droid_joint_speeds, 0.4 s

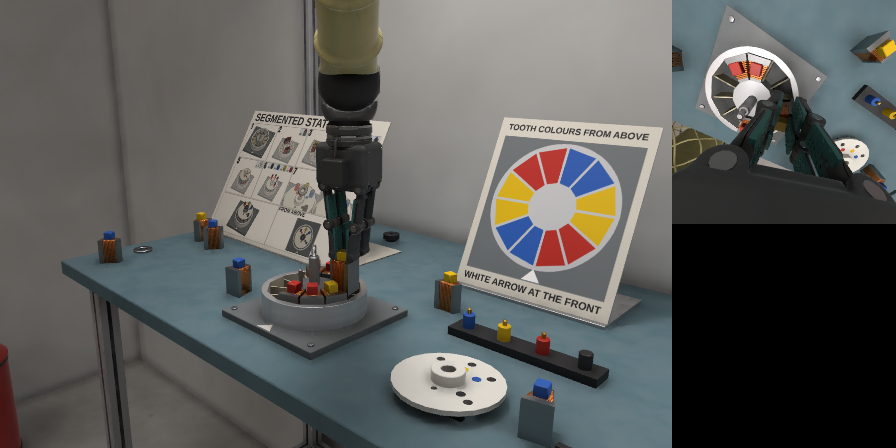R joints 139 35 23 114 -60 -49 28, 679 -272 118, 1 0 -100, 27 -96 0, 16. Torso joints 655. Base. Camera 92 -854 368, 67 70 -26, 72 -69 0

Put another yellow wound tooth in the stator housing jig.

[-0.09, -0.01, -0.02, 0.00, -0.08, 0.09, 0.05, 1.00, -0.001, 0.000, 0.000, 0.000]
